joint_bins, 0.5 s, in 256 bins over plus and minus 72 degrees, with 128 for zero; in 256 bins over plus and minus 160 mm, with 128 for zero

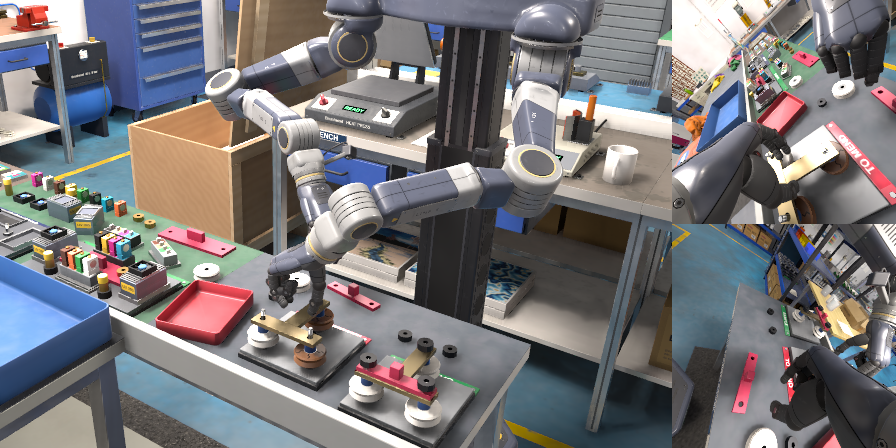R joints 58 63 -109 115 56 -49 3, 376 -68 100, 1 0 -100, 48 88 0, 16, tips 15 25 124, 15 69 125, 7 44 72, -10 40 65, -21 39 59. L joints 13 68 -75 48 97 -68 -66, 573 -2 107, 0 0 -100, 1 100 0, 38, tips 15 -20 124, 24 -73 125, 6 -73 125, -10 -40 66, -22 -39 60. Torso joints 648. Base. Camera 1419 594 746, -77 -48 -43, -54 84 3

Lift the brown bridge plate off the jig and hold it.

139 127 130 134 116 121 149 42 128 128 128 128 128 128 128 128 129 128 128 128 128 128 128 127 128 128 127 128 128 128 102 128 128 128 128 128 128 128 128 128 128 128 128 128 128 128 127 128 128 128
